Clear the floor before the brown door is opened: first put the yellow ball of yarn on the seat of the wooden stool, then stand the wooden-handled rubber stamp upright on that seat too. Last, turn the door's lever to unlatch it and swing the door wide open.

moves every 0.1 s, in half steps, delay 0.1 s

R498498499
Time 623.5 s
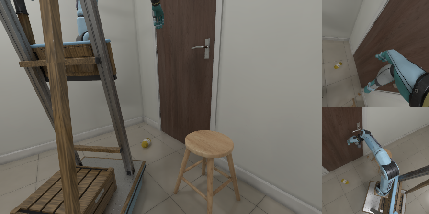C518 R495443577500600500517500599096t515488623i521606624m504606625r487607622l472604602e415371502

R495506503
R491520512498502501500
R483542527495506505500
R477562541490514508500
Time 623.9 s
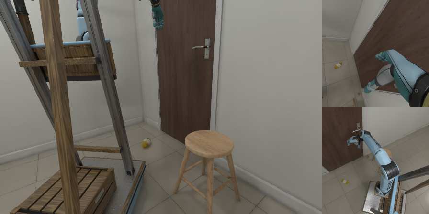C518 R495445579499600499518501598096t515488623i521606624m504606625r487607622l472604602e415371502

R472578553487522509500
R469586556485532511500
R466592557485538511500
R466592557483540510500
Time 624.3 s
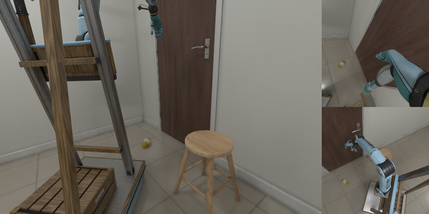C518 R490459587493599492531510594096t515488623i521606624m504606625r487607622l472604602e418372508

R466594557483540508500
R468596558483540508500
R466600559483540508500
R465604561481540508500
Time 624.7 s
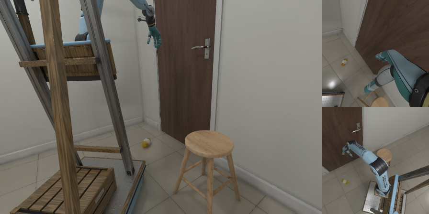C518 R484476597484597484552522582096t515488623i521606624m504606625r487607622l472604602e420375519

R464608561482540506500
R464608559483540504500
R463610556485538500500
R463610556488538499500
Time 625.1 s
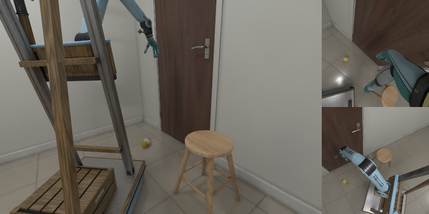C518 R478495608475595479569533565096t515488623i521606624m504606625r487607622l472604602e420383538

R463612556488536497500
R463612554489536495500
R461612554491536494500
R460612552494538490500
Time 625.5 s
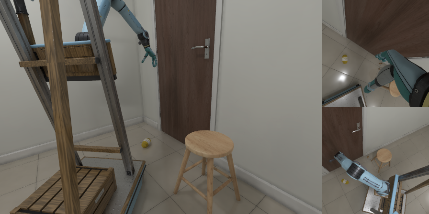C518 R471515618472593477582535545096t515488623i521606624m504606625r487607622l472604602e415395558

R460612550495540488500
R459612547497540487500
R459610545498540485500
R460606543500542484500
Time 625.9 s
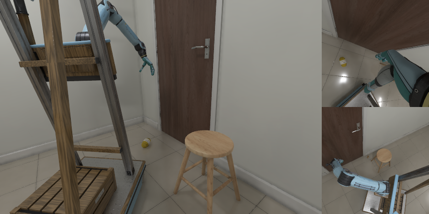C518 R464535627473595481592531523096t515488623i521606624m504606625r487607622l472604602e404412576

R460602541503542482500
R461598537503542482500
R462596534505542483500
R465592532505542483500
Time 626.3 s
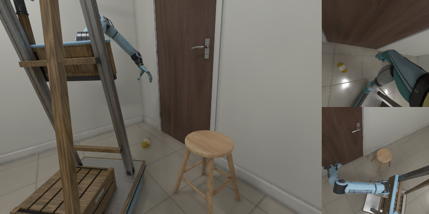C518 R458554635479597488598521499096t515488623i521606624m504606625r487607622l472604602e389433588

R465594530505542481500
R465596530505540481500
R466600528505534481500
R471596523506528483500
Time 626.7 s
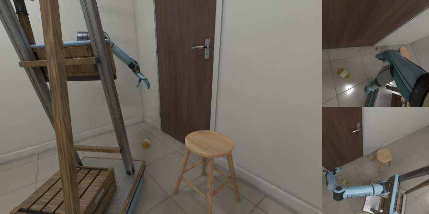C518 R452571641488599495596510475096t515488623i521606624m504606625r487607622l472604602e378456593

R479584515505518487500
R488566507
R496540501
R498518499
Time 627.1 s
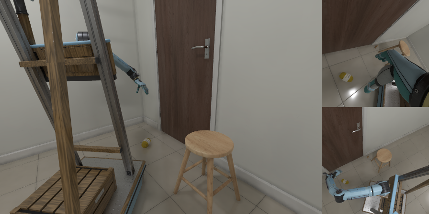C518 R449585644495600498594504465096t515488623i521606624m504606625r487607622l472604602e374474594

R500504500
hold
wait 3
R501496498
R501494496
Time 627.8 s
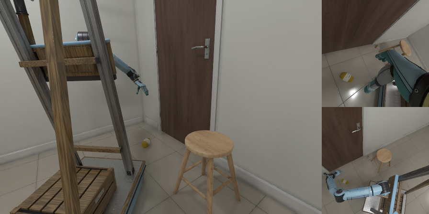C518 R449587644495600498594504466096t515488623i521606624m504606625r487607622l472604602e374476594

hold
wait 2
R500498500
R500502500
R500510500e498516501
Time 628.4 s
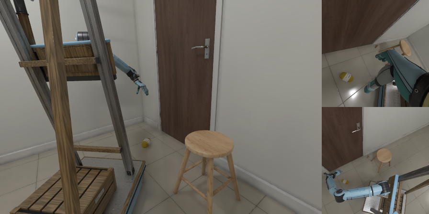C518 R449587644495600498594504466096t515488623i521606624m504606625r487607622l472604602e374476594

R500522500e499524504
R500534500e498532506
R501542498e502536509
R501550498e502544509
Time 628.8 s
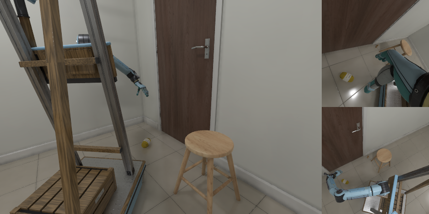C518 R449591644495600498594504466096t515488623i521606624m504606625r487607622l472604602e374479595

R500552500e502546509
R500556500e502550509
R500552500e500548508
R501546498e498544508
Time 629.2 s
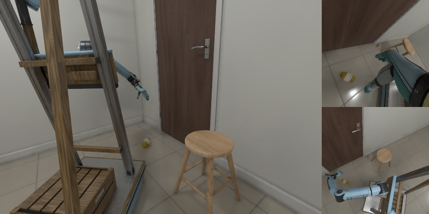C518 R449601644495600498594504466096t515488623i521606624m504606625r487607622l472604602e374487596

R501544498e498542508
R498544499e498542508
R498544499e498542508
R500542500e498540508
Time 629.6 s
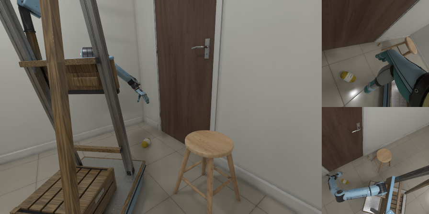C518 R449610644495600498594504466096t515488623i521606624m504606625r487607622l472604602e374495598

R501546498e500544508
R501544498e500542508
R498544499e498542508
R500546500e498546508
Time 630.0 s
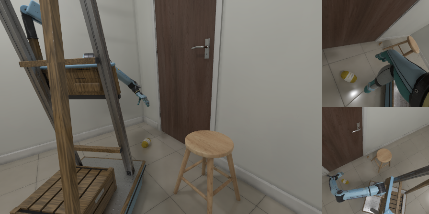C518 R449618644495600498594504466096t515488623i521606624m504606625r487607622l472604602e374502599

R500544500e498544508
R501544498e498542508
R501546498e498544508
R499548498e498544508
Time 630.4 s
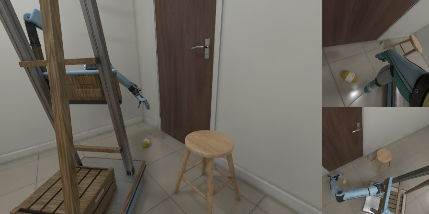C518 R449626644495600498594504465096t515488623i521606624m504606625r487607622l472604602e374510600

R498544499e498544508
R498542499e498542508
R501544498e500544508
R501544498e500542508
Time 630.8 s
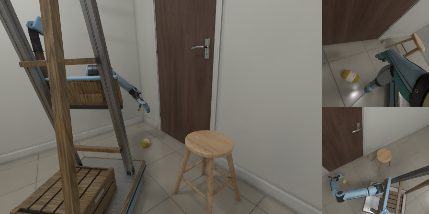C518 R449634644495600498594504466096t515488623i521606624m504606625r487607622l472604602e373517602

R501546498e500544508
R500544500e498544508
R501546498e498546508
R501546498e498544508
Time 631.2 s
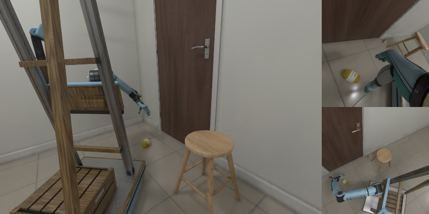C518 R449643644495600498594504466096t515488623i521606624m504606625r487607622l472604602e373525603

R501548498e498546508
R500548500e498546508
R500544500e498544508
R501538498e498540508
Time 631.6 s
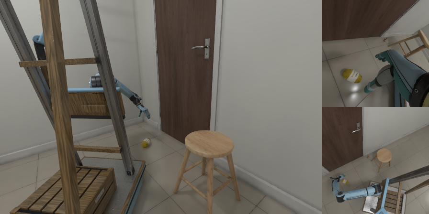C518 R449651644495600498594504466096t515488623i521606624m504606625r487607622l472604602e373533604

R501530498e497530505
R499520498
hold
hold
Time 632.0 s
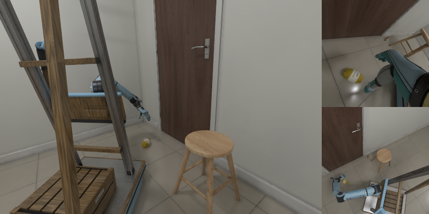C518 R449657644495600498594504466096t515488623i521606624m504606625r487607622l472604602e372538605

hold
hold
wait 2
R500504500e499508502
R500514500e501518504
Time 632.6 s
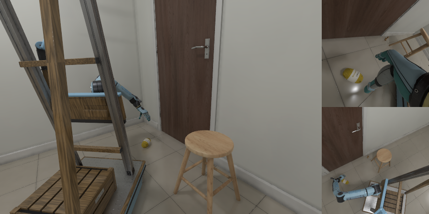C518 R449657644495600498594504466096t515488623i521606624m504606625r487607622l472604602e372539605

R502528501e500532506
R500540500e498540508
R500554500e498552508
R500564500e501562511
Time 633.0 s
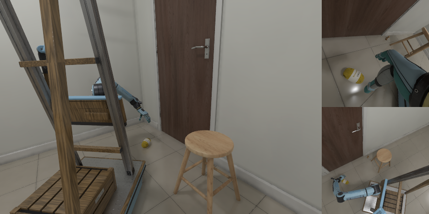C518 R449663644495600498594504465096t515488623i521606624m504606625r487607622l472604602e372543606

R500564500e501562511
R500562500e499560510
R500554500e497554510
R500552500e496552509
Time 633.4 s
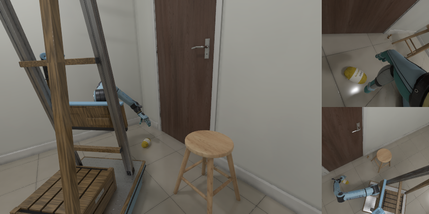C518 R449674644495600498594504466096t515488623i521606624m504606625r487607622l472604602e372553608

R500554500e497552510
R500554500e497552510
R500556500e499556510
R500552500e496552509
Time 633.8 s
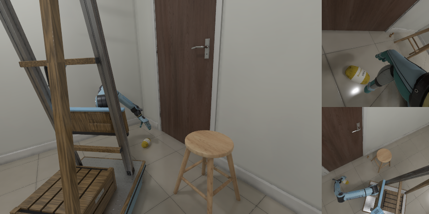C518 R449684644495600498594504466096t515488623i521606624m504606625r487607622l472604602e371563609

R501554498e496552509
R501554498e496552509
R500554500e497552510
R498554499e497554510
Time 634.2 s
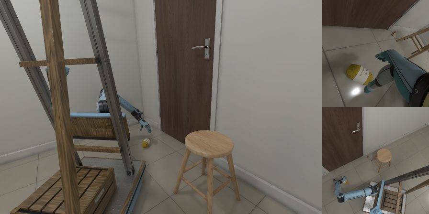C518 R449694644495600498594504466096t515488623i521606624m504606625r487607622l472604602e371572611

R499550498e496550509
R499542498e496544507
R501530498e497534505
hold
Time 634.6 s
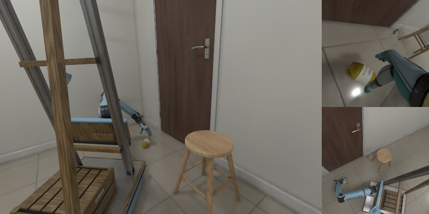C518 R449703644495600498594504465096t515488623i521606624m504606625r487607622l472604602e370581612

hold
hold
hold
R501514498
R501530498
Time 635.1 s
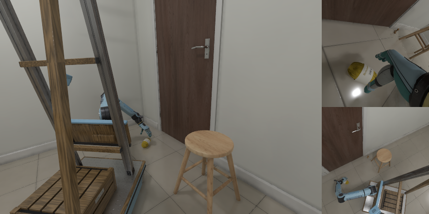C518 R449704644495600498594504465096t515488623i521606624m504606625r487607622l472604602e370583613

R502556494
R502572494t500502501i500499501m500498500r500498500l500499501
R500588494t500505501i500495501m500495500r500495500l500496502
R499590496t500508501i500492501m500492500r500492500l500494503
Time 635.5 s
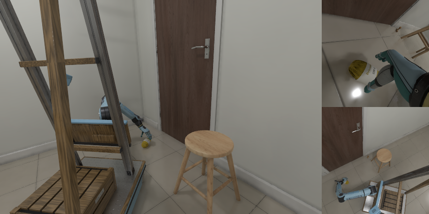C518 R449714643495600498594504466096t515489623i521604625m504605625r487605622l472603603e371589613

R497582497t500509501i500491501m500490500r500490500l500493503
R497566497t500510500i500490500m500489500r500490500
R498548499t500511500i500490500m500489500r500489500l501496502
R498534499t500511500i500489500m500489500r500489500l501494503
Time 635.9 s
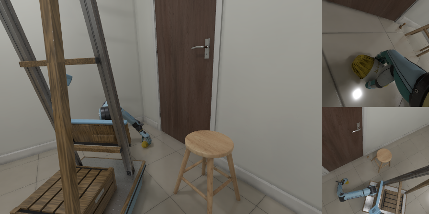C518 R449728642495600498594504465078t515500624i521593626m504593625r488593622l472596606e373602614

R498522499t500505501i500501500m500501500r499500500l500494503
Rt500511501i500501500m500503500r500499500l500495502
Rt500518501i500499500m500502500r500499500
Rt501516501i500495501m500498500r501498500
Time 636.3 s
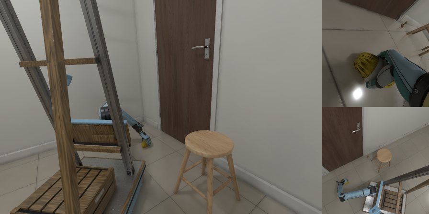C518 R448731642494600498594505466074t515502624i521590625m504591625r487589622l472590609e374606613

Rt501516500i500492500m500495500l500499500
Rr500497500l500498500
hold
hold
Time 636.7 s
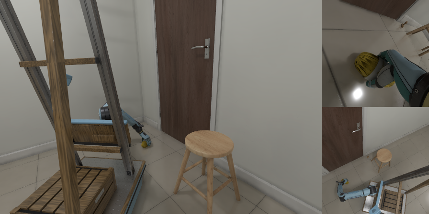C518 R448731642494600498594505466069t515504625i521588625m504589625r487588622l472587609e374606613

Rt500514500r500497500
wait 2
R502484499r500497500
R502468499t500515499i500492500m500496499l500499500
R505442495l500497500
R511420488t500514499m500495500r501497500l500497500
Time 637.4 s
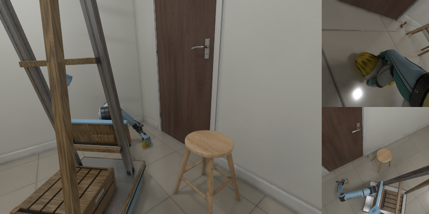C518 R449730642495600498594504465065t515507625i521587625m504587625r487587622l472587609e373605613

R527404468499502502500i500492500
R545400448r500496500
R558402428497504503500
R564408422497504505500
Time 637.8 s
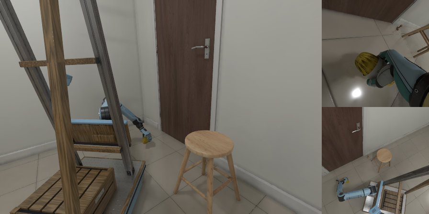C518 R453715638494600498593505465062t515509624i521586625m504586625r488586622l472584609e374590614

R569412417498506506500
R572416415498506506500t500515499i500491500m500495500r501497500l500497500
R572418413498506506500
R570418413498506506500
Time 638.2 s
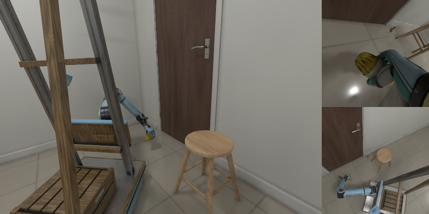C518 R464700624491600498592508462060t515510624i521584625m504585625r487584622l472583609e385572615

R571418411498506506500
R571420411498506506500m500496499r500497500l500499500
R571420411
R570418413499504504500
